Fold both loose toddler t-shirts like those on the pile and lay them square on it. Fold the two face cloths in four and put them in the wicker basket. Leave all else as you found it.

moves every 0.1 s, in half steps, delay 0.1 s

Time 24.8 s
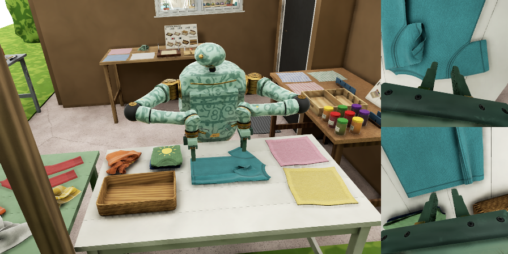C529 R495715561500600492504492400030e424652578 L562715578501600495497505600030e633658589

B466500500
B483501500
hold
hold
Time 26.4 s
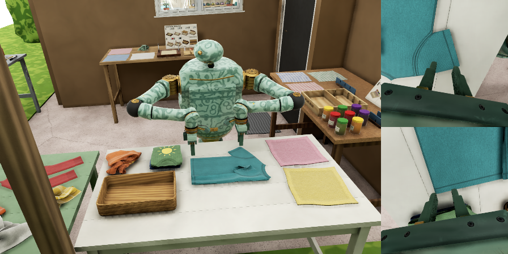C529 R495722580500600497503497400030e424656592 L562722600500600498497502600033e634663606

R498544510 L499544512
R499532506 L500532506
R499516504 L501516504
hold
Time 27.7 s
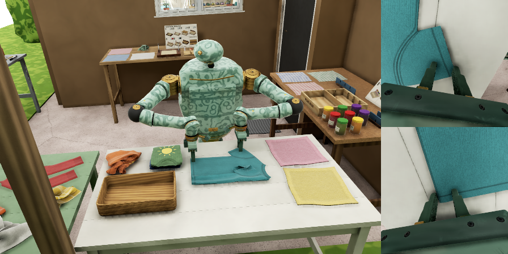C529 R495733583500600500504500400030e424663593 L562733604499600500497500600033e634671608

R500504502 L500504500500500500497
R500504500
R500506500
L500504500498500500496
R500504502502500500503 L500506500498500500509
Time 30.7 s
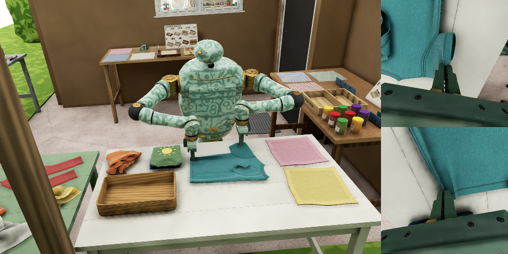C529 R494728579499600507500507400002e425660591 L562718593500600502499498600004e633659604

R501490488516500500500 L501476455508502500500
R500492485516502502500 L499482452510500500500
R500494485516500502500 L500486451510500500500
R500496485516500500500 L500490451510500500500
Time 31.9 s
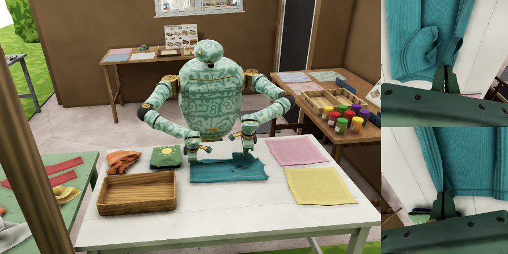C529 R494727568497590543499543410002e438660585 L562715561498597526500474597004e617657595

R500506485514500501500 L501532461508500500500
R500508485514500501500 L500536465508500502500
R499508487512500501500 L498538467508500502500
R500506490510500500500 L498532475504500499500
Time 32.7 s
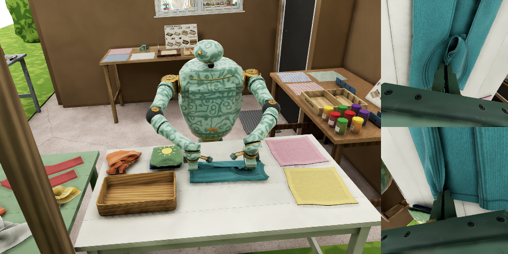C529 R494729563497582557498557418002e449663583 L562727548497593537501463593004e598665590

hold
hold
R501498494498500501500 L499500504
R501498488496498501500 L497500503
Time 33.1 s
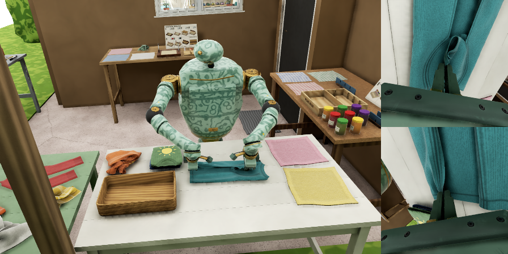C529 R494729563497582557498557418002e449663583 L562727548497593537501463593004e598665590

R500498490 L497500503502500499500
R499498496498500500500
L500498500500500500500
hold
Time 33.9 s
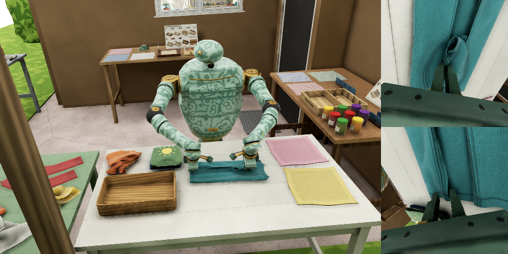C529 R494729560496585553499553415030e449663583 L562727547497594535501465594021e598665590

R501496471478500499500 L499494471482500498500
R499496473476500498500 L499494471482500498500
R499492477478500499500 L500492475482500500500
R502484482478500499500 L503484480484500500500
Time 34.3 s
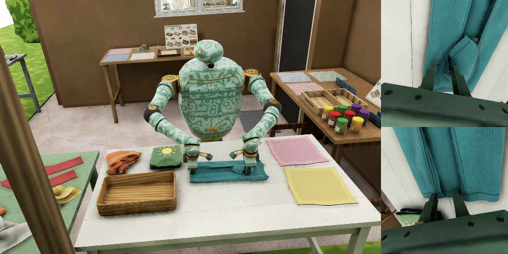C529 R494728555497592539500539408030e446661583 L562726541498598522500478598030e600664590

R503478488478500499500 L504478484488500499500
R504470491480500499500 L501472488488500499500
R504462491480500499500 L500466490488500499500
R508454494480500499500 L504458491488500499500
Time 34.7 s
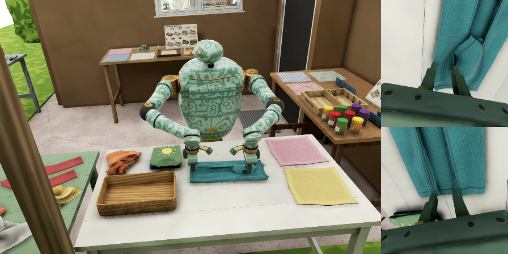C529 R495723552498597523500523403030e441658584 L562721538499599512500488599030e603662591

R507450498480500499500 L506456493488500499500
R506458500484500498500 L504462499490500500500
R506470501490500498500 L502472500494500500500
R504482501 L502486500
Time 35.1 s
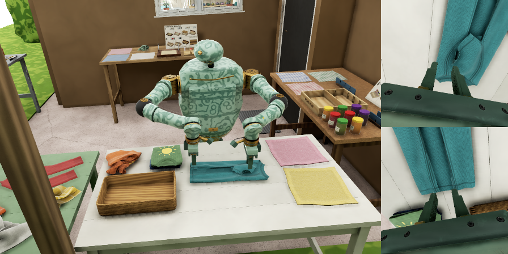C529 R497714551499600510500510400030e437652585 L563713536499600504500496600030e607657591

hold
R500498500500500500500
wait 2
R500500502
B501501500
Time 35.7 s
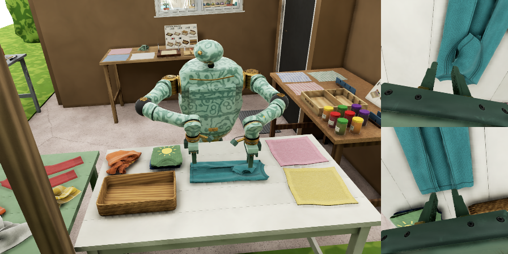C529 R497712551500600509500509400030e436651585 L563712536499600503500497600030e608657591

B503503500
B506505500
B510508500
B513510500
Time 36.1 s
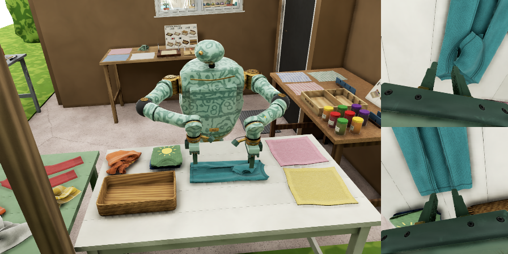C529 R499712549500600509500509400030e438651584 L565712535499600503500497600030e609657590

B515512500
B517514501
B519515501
B519515500
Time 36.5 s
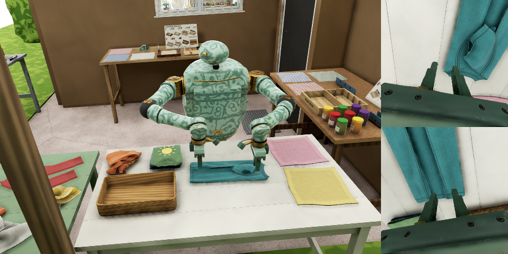C529 R505712543500600509500509400030e443651578 L571712528499600503500497600030e615657584

B519515500
B518515500
B517514500
B515512500
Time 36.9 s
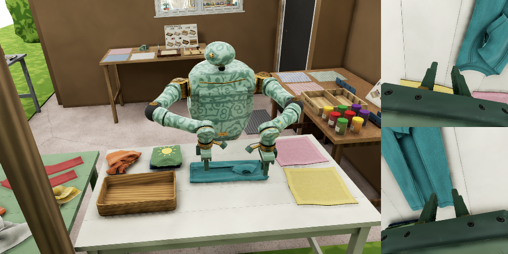C529 R512712535500600509500509400030e451651570 L578712520499600503500497600030e622657576

B513510500
B510508500
B506506501
hold
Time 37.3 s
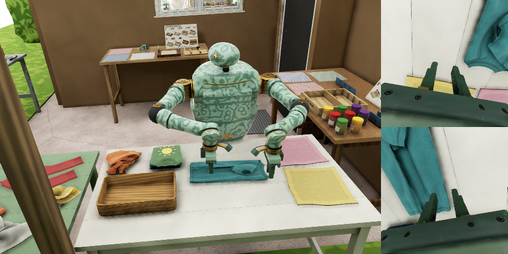C529 R517712530500600509500509400030e456651565 L583712515499600504500496600030e627657571

hold
hold
hold
hold
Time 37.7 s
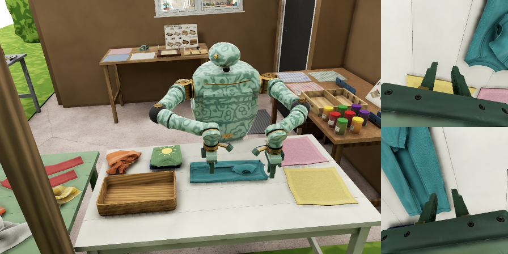C529 R517712530500600509500509400030e457651564 L583712515499600503500497600030e628657570

hold
hold
R513498516498508500504 L499498504500508500504
R525498531498516500500 L500500506501516502500
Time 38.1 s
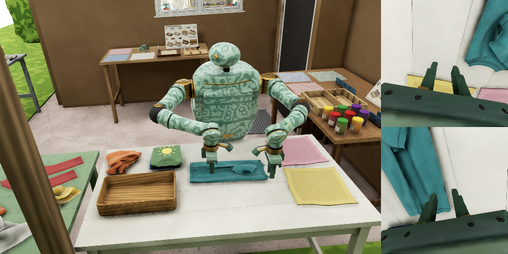C529 R517712530500600509500509400031e457651564 L583712515499600503501497600030e628657570

R537498542496524499500 L500500510501524502500
R545500550496530499500 L499500512501530502500
R549500551497532497500 L499500512501532502500
R548500549495532497500 L499500512503532503500
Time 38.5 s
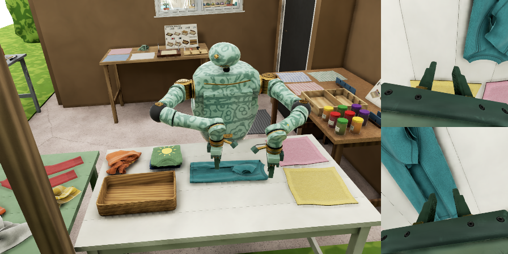C529 R526712540502600505480506402034e458649564 L583712517498600505520496598034e629658571

R546500547494532499500 L501500513503530503500
R547500545496530499500 L499500512501530502500
R547500543497530497500 L499502512501532502500
R548502541497532497500 L499502514501532502500
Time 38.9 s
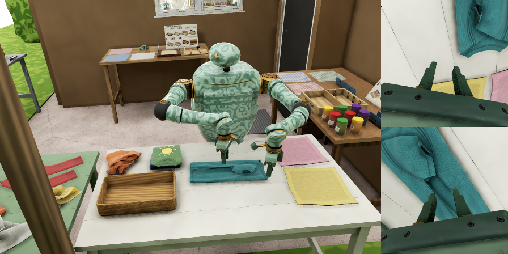C529 R536713549503600500458502409034e463646562 L583712520497600507543495590034e630659571

R547502536496532499500 L499502514503530503500
R547502534496530499500 L500502515503530503500
R548502532497532497500 L499504514501532502500
R546504532497532497500 L498504516501530502500
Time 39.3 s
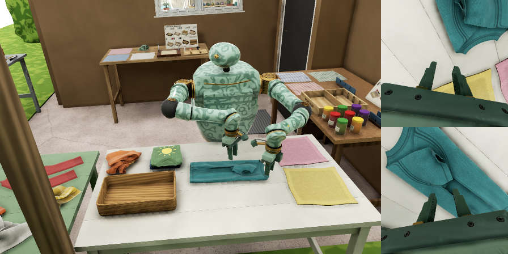C529 R546714557504600496437499422034e472643560 L583713523497599510563494577034e631661572

R547502528495530497500 L498504516503530503500
R547504526494530499500 L500504515503532505500
R546506522496532499500 L500504515501530504500
R545504519497532497500 L500506516501530502500
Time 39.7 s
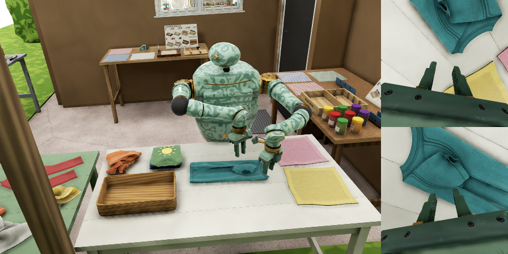C529 R556715563503600491420497439034e484640559 L583714526497599512580495560034e632663573

R545504517497532497500 L498506516501532502500
R546506514494530499500 L498506516503530503500
R547506512494530499500 L498506516503530503500
R545506509497532497500 L498508516501532502500
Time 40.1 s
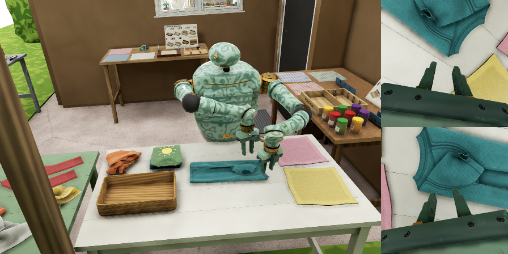C529 R567716566502599486408496461034e497637561 L583716529498599515592496539034e633666573

R544512507499532496500 L500514516501532502500
R544520505499530496500 L500520518501530504500
R545530503499530496500 L501530519500530506500
R543536500500530494500 L504536517499530504500
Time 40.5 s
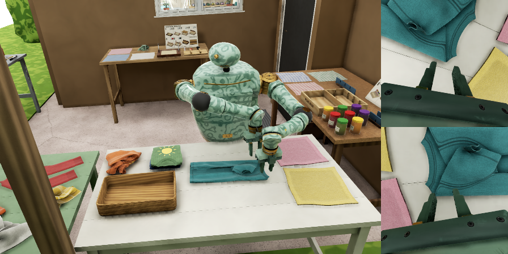C529 R576720567500599484401498484034e509638563 L582720533499599516599499516034e634669575

R535532500500524494500 L502534515500524502500
R523522499501516496500 L500522510500516502500
R511510499500508498500 L499510506500508502500
hold
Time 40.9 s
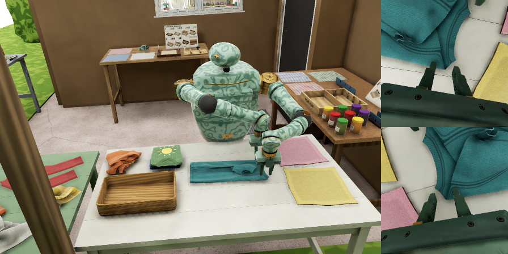C529 R583726566501599485400501500034e517642566 L583726535499599516600501500034e635675577

hold
hold
R498510501 L500510502
R496520501 L500522502
R494524499 L500526502
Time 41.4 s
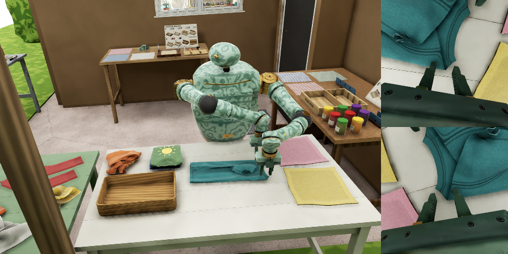C529 R583727566501599484400501500034e517643566 L583727535499599516600501500034e635676577

R494520499 L498522501
R498512501 L498514501
L500504502
hold
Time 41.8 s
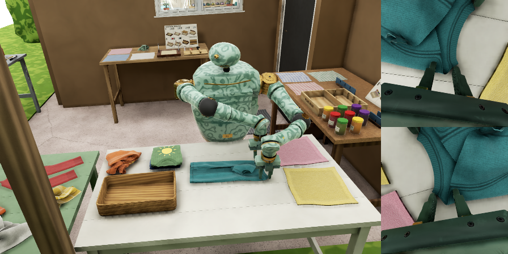C529 R582732566501599485400501500034e517646565 L582732536499599516600501500034e634679578

hold
hold
R500502500 L500500502
L500504502
R500504500 L500506502
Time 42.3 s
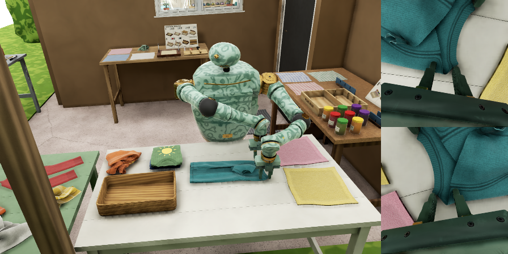C529 R582732566501599484400501500034e517646565 L582732536499599516600501500034e634679578

R500504500 L500506502
hold
R498504500
L500506502
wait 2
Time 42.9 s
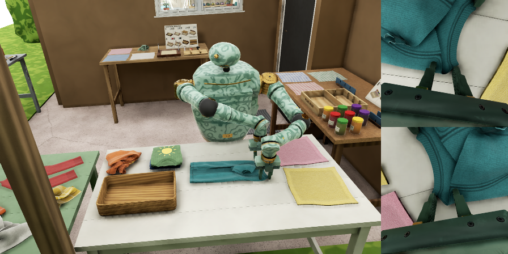C529 R582732566501599484400501500034e517647565 L582733536498599515600502500034e634680578

R500504500
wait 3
R500504500500500500466 L501504502502500499490
L501506502500500498490
L500506502500500498467
hold
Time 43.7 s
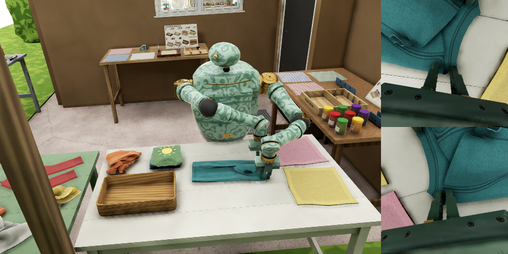C529 R582733566501599484400501500002e517647565 L582733536499599515600501500024e634680578

hold
R500504500
L501504502
hold
L501506502
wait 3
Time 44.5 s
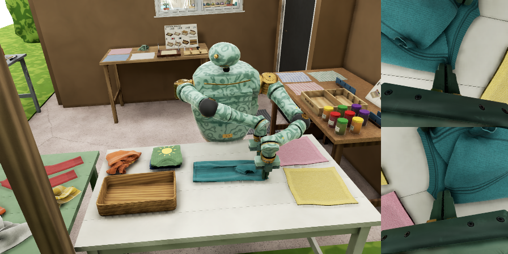C529 R582733566501599484400501500002e517647565 L582733536499599515600501500003e634680578

R500506500
hold
R500504500
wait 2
R500490500499502504500 L498490501501500504500
R498474501499504506500 L494474500500502508500
R495458503500504508500 L489458501500504510500
R489448503500504510500 L483446502499502512500
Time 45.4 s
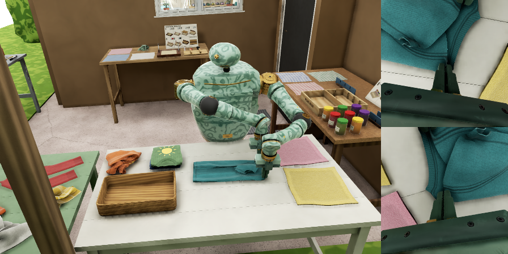C529 R582729566498599484400498502002e518645566 L582729536495599515600505499003e635679578

R483446502500504510500 L479444501500500510500
R479446503500502510500 L477444501500500508500
R475446502500500510500 L473446501500500508500
R471450501500500508500 L470450503500500508500
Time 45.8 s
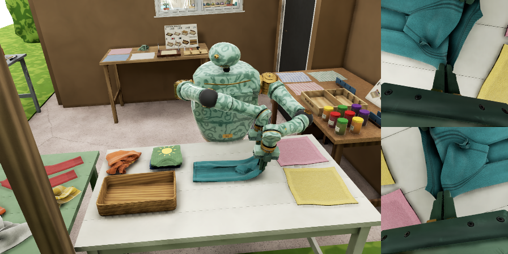C529 R578717566490598483400491504002e518635567 L577717536488598515599512498003e636673577

R467454502500500502500 L468454502500500502500
R463458501501500496500 L465458501501500496500
R458460502501500494500 L458460502502500492500
R458464502501500494500 L456464503502500492500
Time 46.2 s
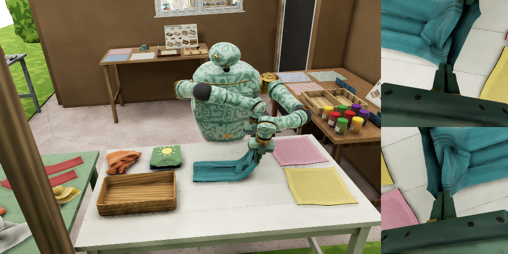C529 R570707567491598484400491504002e511627567 L570707536488598515599512498003e632667573

R464474503500500494500 L464474503499500496500
R475484502 L475484502499500498500
R487492501 L487492501
hold
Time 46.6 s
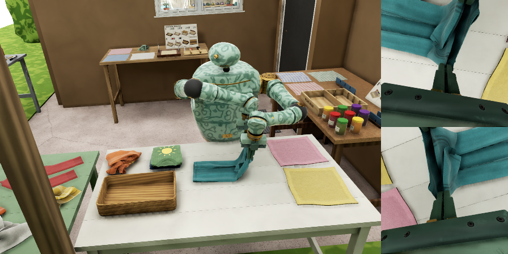C529 R563702567494598483400495504002e500622566 L563702536492598515600509498003e625661570

hold
hold
hold
hold
B500496500
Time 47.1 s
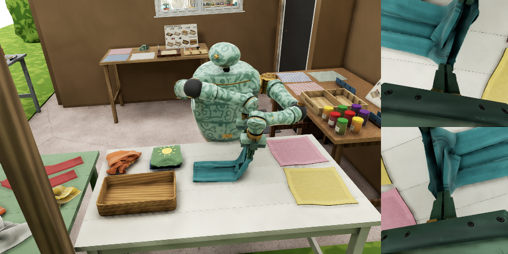C529 R563702567494598483400494504002e500622566 L563702536492598515600509498003e625660570

B499486500
B498473500
L493498502500502498500 B497461500
R496498501500500498500 B496452500
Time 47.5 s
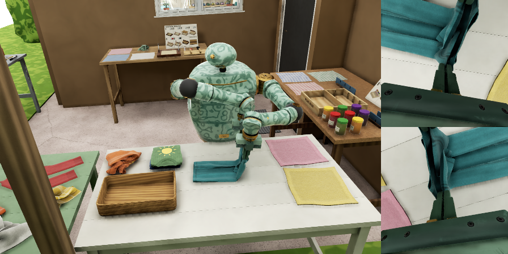C529 R556702567494598483400494504002e494622566 L555702536491598515600509498003e619660570

B496448500
B496448500
B496452500
B497461500
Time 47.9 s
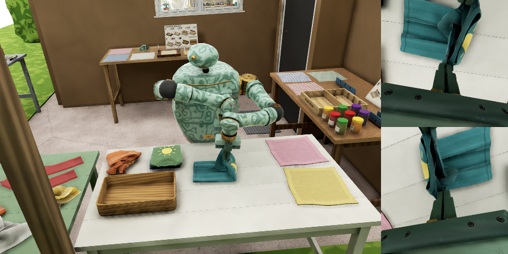C529 R532702567495599484400495504002e472622566 L532702537492598516600508497003e596660570

B498472500
B499485500
R504500501
hold
